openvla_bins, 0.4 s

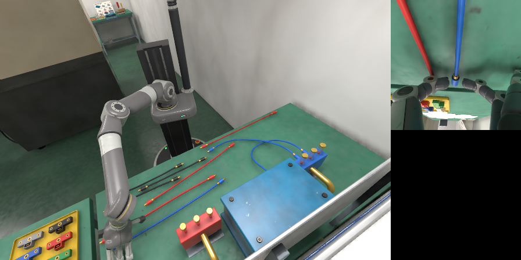R -323 473 719, -29 81 51, 47 58 -67, 25, tips 0 -26 158, 30 124 157, 0 23 160, -30 121 160. Base. Camera 811, -12 -71 -70

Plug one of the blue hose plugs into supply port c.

129 136 135 128 128 128 32 128 132 128 128 128 128 128 125 128 128 127 129 128 128 128
